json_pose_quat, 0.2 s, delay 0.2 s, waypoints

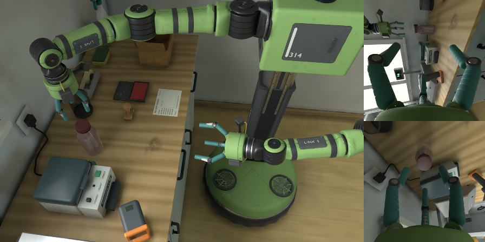R 313 -717 244, 0 0 -100, -11 99 0, 68. L 345 -306 175, -18 -96 -21, -48 27 -83, 102. Camera 849 -281 965, -59 -10 -80, -13 99 -2
{"right": {"position": [0.313, -0.717, 0.244], "rotation": [0.000, -0.056, 0.998, 0.002], "gripper": 0.068}, "left": {"position": [0.345, -0.306, 0.175], "rotation": [0.225, 0.143, -0.764, 0.587], "gripper": 0.102}}

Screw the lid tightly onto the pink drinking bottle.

{"done": true}
